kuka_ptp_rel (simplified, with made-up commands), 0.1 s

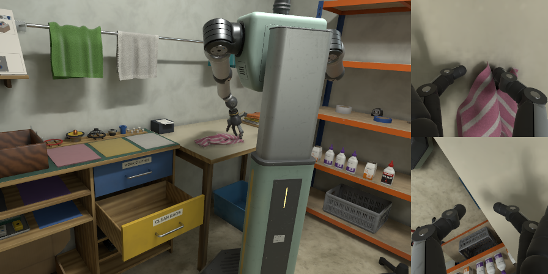R joints 63 48 -75 83 -73 -15 116, 572 -292 883, 10 11 -99, 99 6 11, 40, tips 0 -29 145, 23 100 131, 0 28 147, -23 102 129. L joints 60 -15 -57 11 -52 -23 103, 633 -95 790, 10 -32 -94, -98 -22 -3, 38, tips 0 29 145, 23 -102 129, 0 -27 147, -23 -103 129. Torso joints 832. Base. Camera -992 514 1286, 93 -22 -29, -22 -97 6

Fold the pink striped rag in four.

R: PTP_REL {A1 0.09, A2 -0.03, A3 0.02, A4 -0.01, A5 -0.12, A6 0.03, A7 0.05}
R: GRIP(39.7)
L: PTP_REL {A1 -2.47, A2 0.96, A3 7.28, A4 2.98, A5 1.92, A6 -6.20, A7 -5.48}
L: GRIP(37.1)
SET_torso({t1 -1.0})
